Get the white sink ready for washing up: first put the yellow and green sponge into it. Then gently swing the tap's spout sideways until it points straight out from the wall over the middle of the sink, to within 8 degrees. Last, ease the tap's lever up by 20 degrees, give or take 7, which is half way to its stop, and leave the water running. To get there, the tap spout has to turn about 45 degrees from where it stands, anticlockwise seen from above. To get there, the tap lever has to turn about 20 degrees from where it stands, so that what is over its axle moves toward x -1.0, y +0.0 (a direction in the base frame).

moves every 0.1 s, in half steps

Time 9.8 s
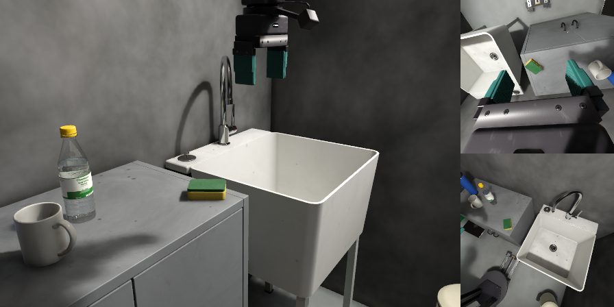C519 R514523423500600500438500421094e533474407

R500500500500500500494
R496500508502498506500
R488500518502492514500
R482498532504486524500
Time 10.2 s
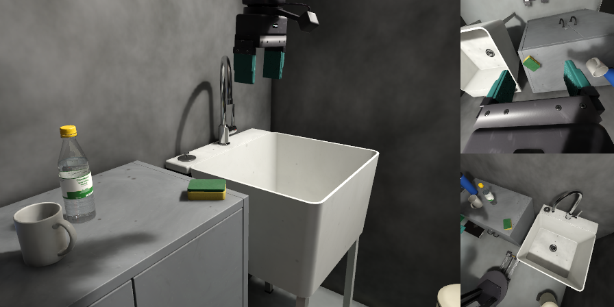C519 R512523425494600501441497419088e533474408

R476494544508482532500
R470488556512478540500
R465480566514476544500
R463472574516474548500
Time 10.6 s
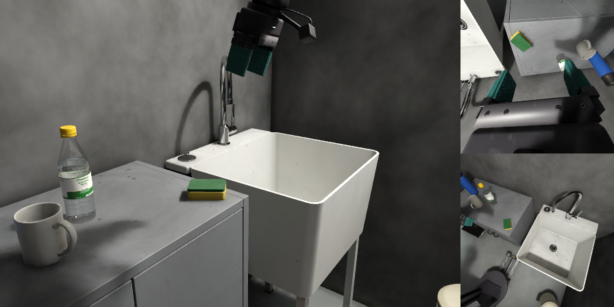C519 R507521435471595505454490412088e538474415

R461464580518474552500
R463456578518474552500
R465450576520474550500
R467448572520476546500
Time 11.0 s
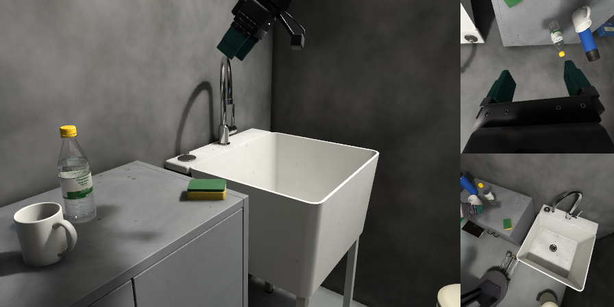C519 R498512452436577507478490403088e544474427

R470450564518478542500
R476452554516482536500
R480456544514484532500
R484462534512488528500
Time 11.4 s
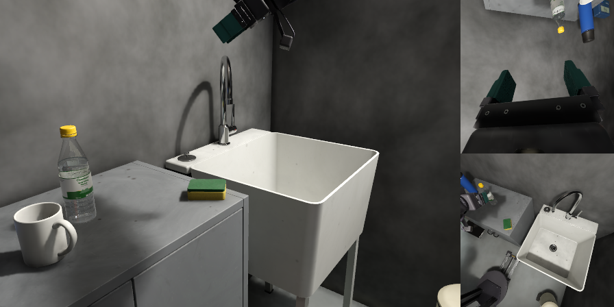C519 R494503463419559505492497400088e547474438

R486468526510490522500
R492480518506494514500
R496490508
hold
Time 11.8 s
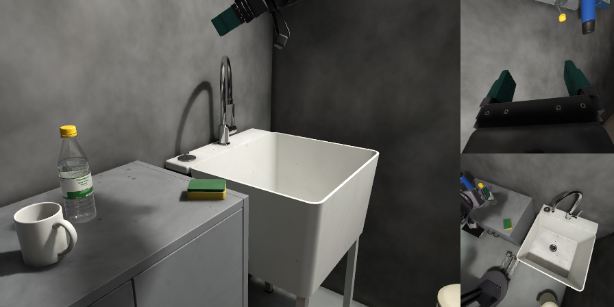C519 R492500466415552504496500400088e547474443

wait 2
R500502500
R500506500e500508500
R500514500e500516500
R500524500e500526500
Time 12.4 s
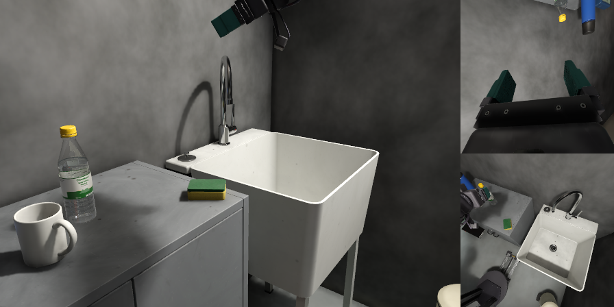C519 R492501466415552504496500400088e547475442

R500532500e500532500
R500538500e500540500
R500544500e500542502
R500552500e498546502
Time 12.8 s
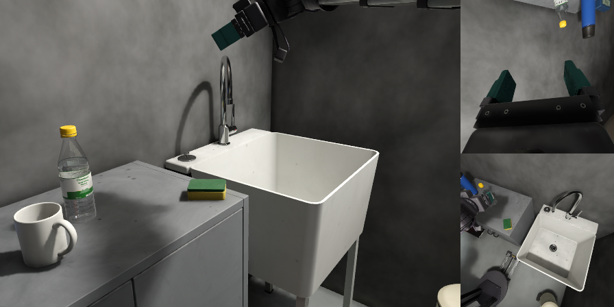C519 R492507466415552504496500400088e547483442

R500560500e496548502
R500560500e496548502
R500558500e498548502
R500552500e500548500
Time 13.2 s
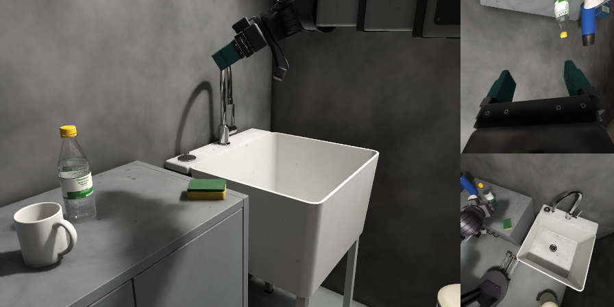C519 R492519466416553504495500400088e547493442

R500554500e500548500
R500554500e500548500
R500554500e500548500
R500556500e498548502
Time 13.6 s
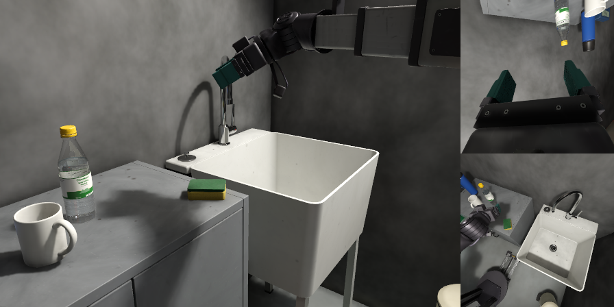C519 R492529466415553504496500400088e547503442

R500556500e498548502
R500554500e500548500
R500552500e500548500
R500554500e500548500
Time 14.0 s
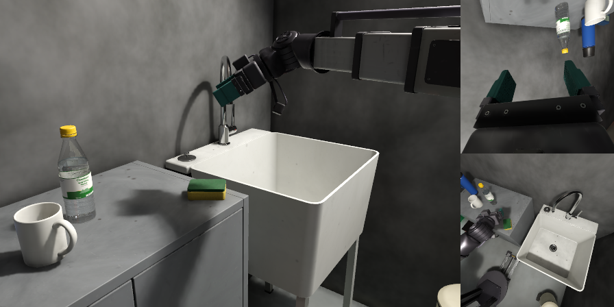C519 R492538466415553504496500400088e547513442

R500554500e500548502
R500556500e498548502
R500556500e500548502
R500556500e500548502
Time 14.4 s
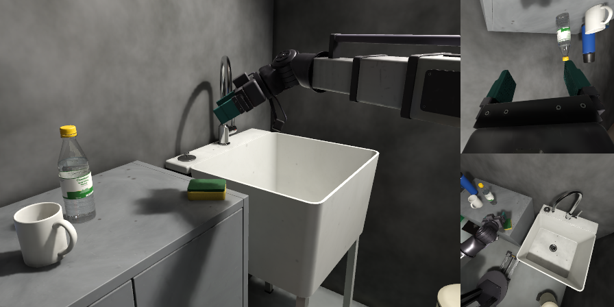C519 R492549466416553504495500400088e547523442

R500554500e500548500
R500554500e500548500
R500554500e500548500
R500556500e500548500
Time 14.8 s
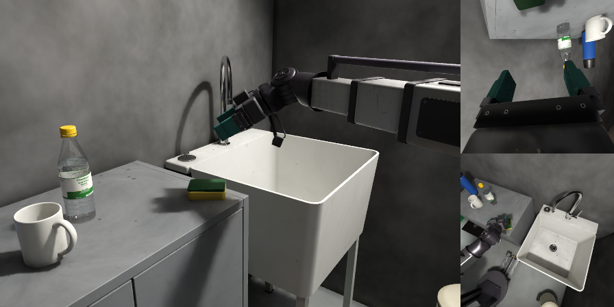C519 R492558466415553504496500400088e547533442

R500554500e500548500
R500554500e500548500
R500552500e500548500
R500554500e500548500
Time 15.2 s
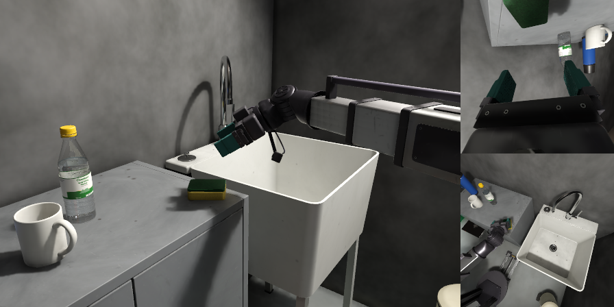C519 R492569466415553504496500400088e547543442

R500554500e500548500
R500554500e500548502
R500554500e500548500
R500552500e500548500
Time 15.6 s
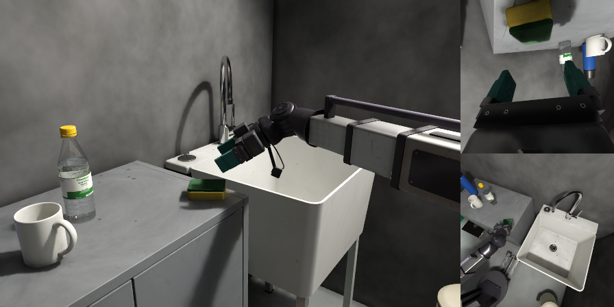C519 R492579466415553504496500400088e547553442

R500546500e502548500
R500536500e502542500
R500526500e502530500
R500516500e500518500
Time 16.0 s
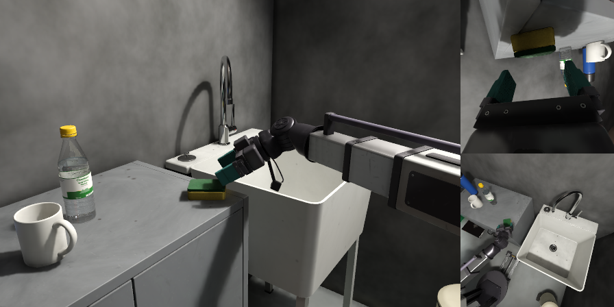C519 R492586466415552504496500400088e547561442

R500510500e500510500
hold
R500500500
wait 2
R500508500500498494500
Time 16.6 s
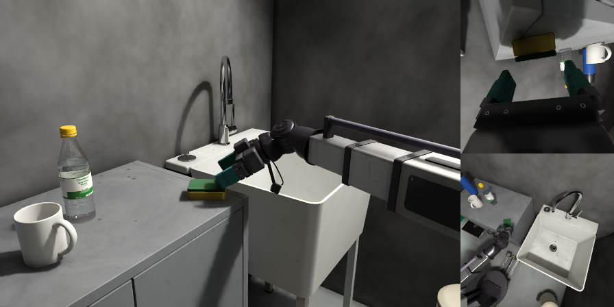C519 R492588466415552504496500400088e547562442

R500518498500498488500
R498528498498500480500
R498532498498500478500
R500530498500500478500
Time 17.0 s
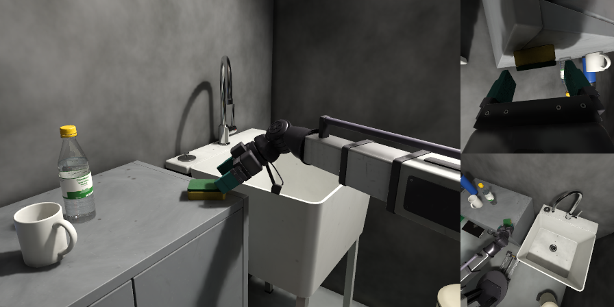C519 R492591465420560503496500400088e544562443

R502526500500500480462
R502520500500500484500
R502516502500500488500
hold
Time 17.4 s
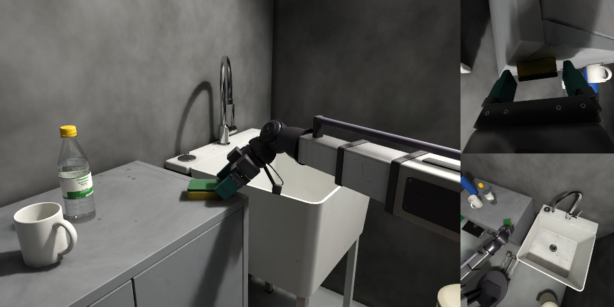C519 R492596465428570503496500400079e541562443

hold
hold
hold
hold
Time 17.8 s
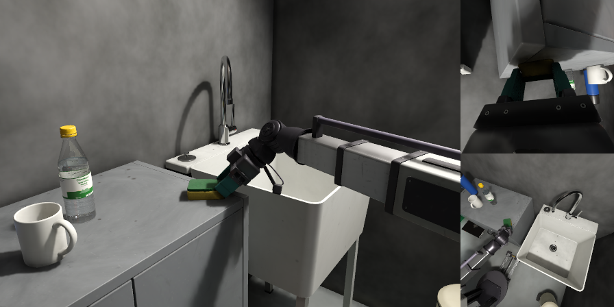C519 R493597465429570503496500400051e541562443

hold
hold
R498496500500500504500
R498488498500500510500
R498480498500500516500
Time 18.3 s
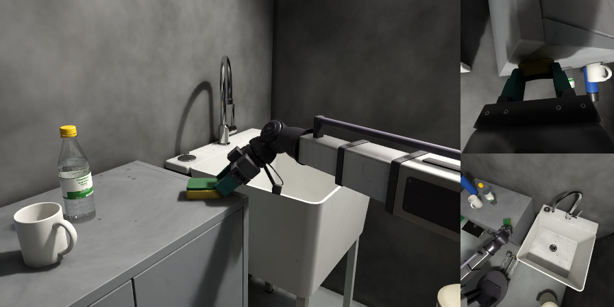C519 R492595465426567503496500400051e542562443

R498474498500500520500
R500472500500500520500
R502472500500500520500
R502474502500502518500
